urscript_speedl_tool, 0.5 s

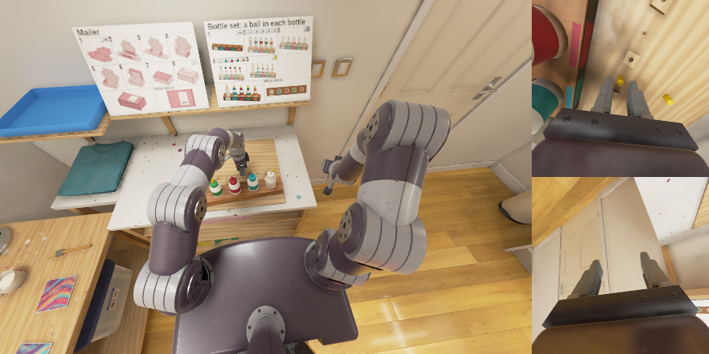R 285 612 455, 20 71 67, -96 0 29, 68. L -127 756 529, 0 100 1, -37 -1 93, 28. Base. Camera 807, 0 84 54, 100 0 0

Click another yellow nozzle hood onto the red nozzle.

speedl(in_tool([0.000, 0.000, 0.000, 0.00, 0.00, 0.00]), a=5) # right
rq_move(71) # right
speedl(in_tool([0.002, -0.002, 0.037, 0.00, 0.00, 0.00]), a=5) # left
rq_move(180) # left
set_base([0.000, 0.000, 0.000])
